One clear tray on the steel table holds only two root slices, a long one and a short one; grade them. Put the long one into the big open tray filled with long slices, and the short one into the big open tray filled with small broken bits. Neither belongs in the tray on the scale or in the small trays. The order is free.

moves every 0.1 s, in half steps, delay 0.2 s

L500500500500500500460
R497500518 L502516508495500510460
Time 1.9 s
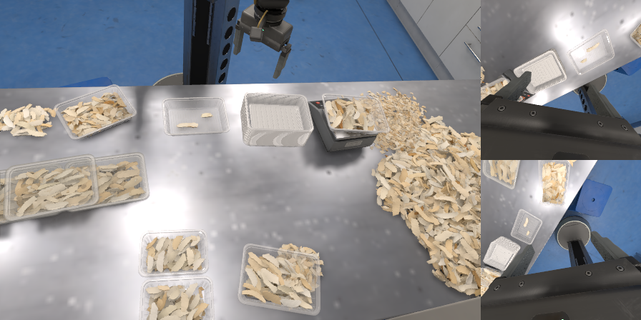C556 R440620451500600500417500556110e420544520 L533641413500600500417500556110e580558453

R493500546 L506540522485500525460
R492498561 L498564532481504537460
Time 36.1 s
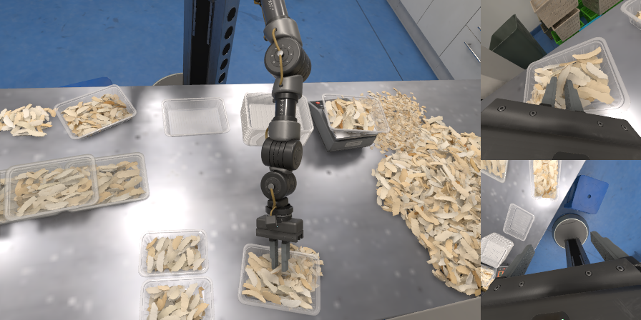C556 R438620464500600500417500556110e412538528 L560709305512559420423557530019e554639416

L500486500
L499456505
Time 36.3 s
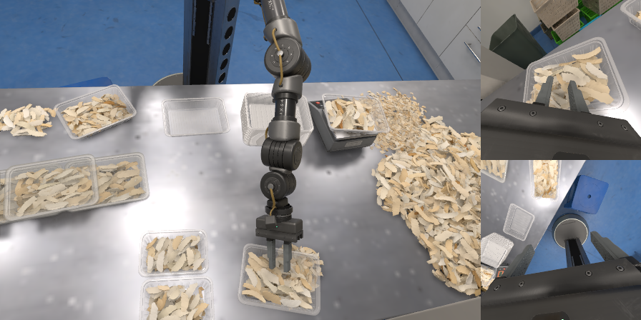C556 R438620464500600500417500556110e412538528 L560709305512559420423557530030e554639416

L498426513
L498408527e573414512
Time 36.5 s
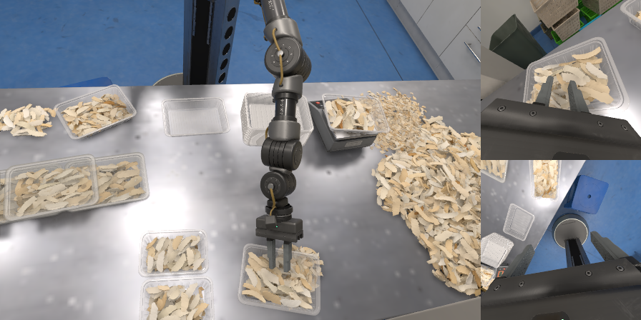C556 R438620464500600500417500556110e412538528 L560708305513559420423557530030e556636416

L496410533499500498500e567422518
L496428533e554440519
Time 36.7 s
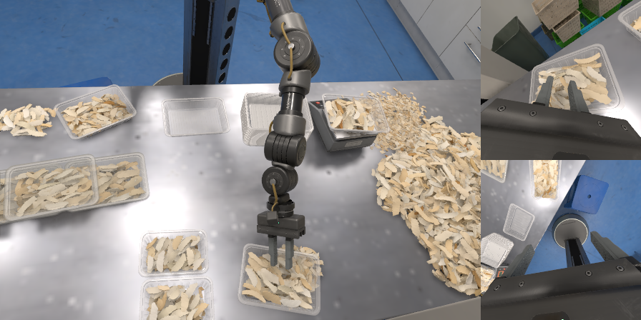C556 R438620464500600500417500556110e412538528 L560700306513559420423557530030e564627418

L496454524e539464514
L497478511
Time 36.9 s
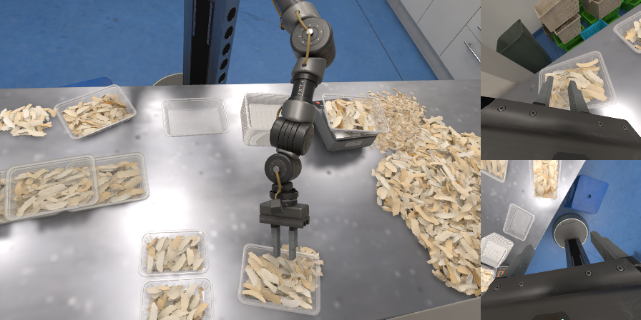C556 R438620464500600500417500556110e412538528 L560691310513558420424558529030e570621420

L499494503
hold
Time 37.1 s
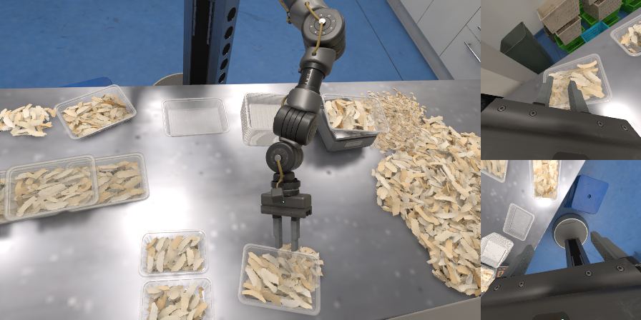C556 R438620464500600500417500556110e412538528 L559687312513558420424558529030e572619421

hold
hold
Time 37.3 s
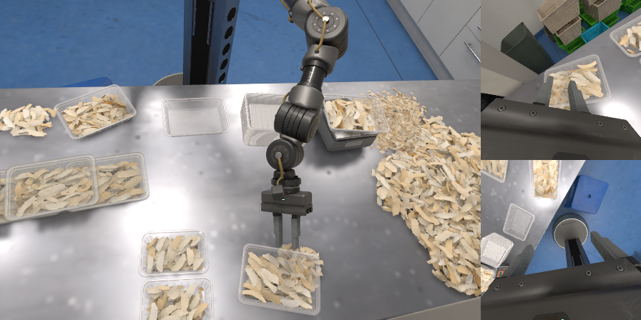C556 R438620464500600500417500556110e412538528 L559686312513558420424558530030e572619421

hold
hold
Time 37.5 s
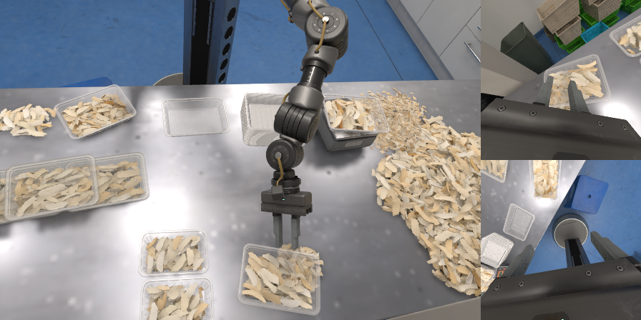C556 R438620464500600500417500556110e412538528 L559686312513558420424558530030e572619421

hold
hold
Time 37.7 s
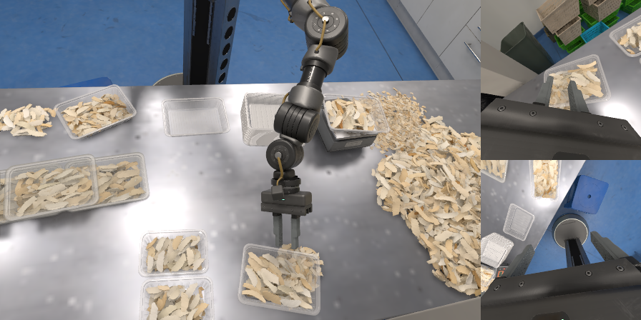C556 R438620464500600500417500556110e412538528 L559686312513558420424558530030e572619421

hold
hold
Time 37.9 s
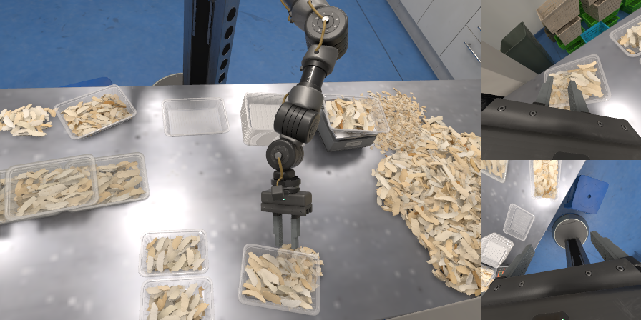C556 R438620464500600500417500556110e412538528 L559686312513558420424558530030e572619421

hold
hold
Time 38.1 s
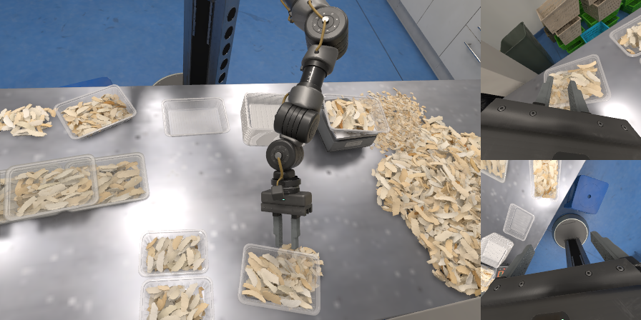C556 R438620464500600500417500556110e412538528 L559686312513558420424558530030e572619421

hold
hold
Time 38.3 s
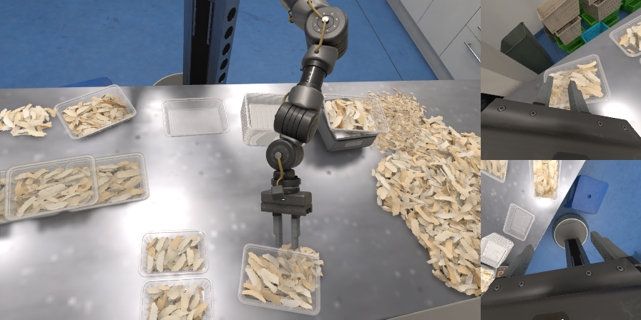C556 R438620464500600500417500556110e412538528 L559686312513558420424558530030e572619421

hold
hold
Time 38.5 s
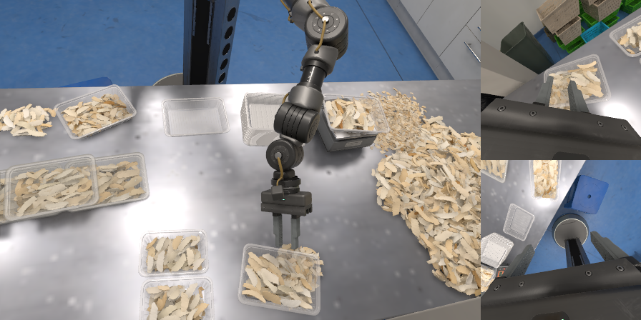C556 R438620464500600500417500556110e412538528 L559686312513558420424558530030e572619421

hold
hold
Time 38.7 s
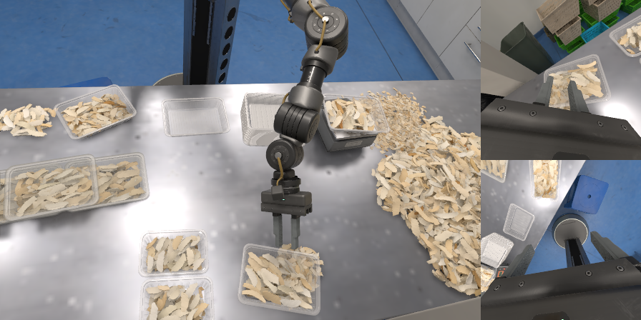C556 R438620464500600500417500556110e412538528 L559686312513558420424558530030e572619421

hold
hold
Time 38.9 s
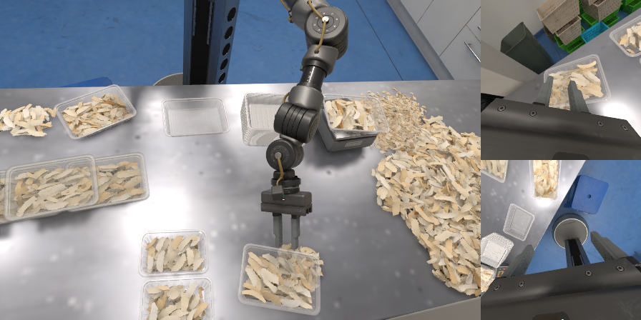C556 R438620464500600500417500556110e412538528 L559686312513558420424558530030e572619421

hold
hold
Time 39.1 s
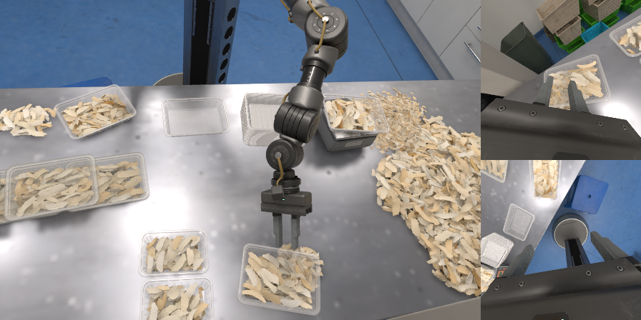C556 R438620464500600500417500556110e412538528 L559686312513558420424558530030e572619421

hold
hold
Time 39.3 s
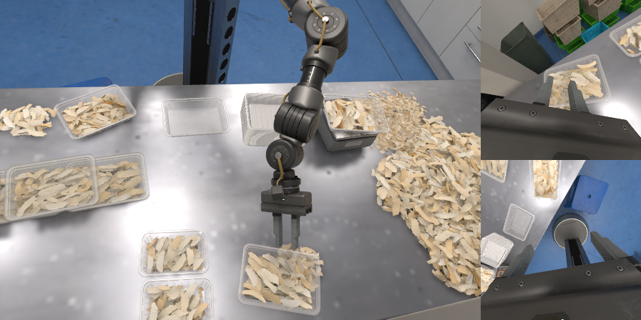C556 R438620464500600500417500556110e412538528 L559686312513558420424558530030e572619421

done
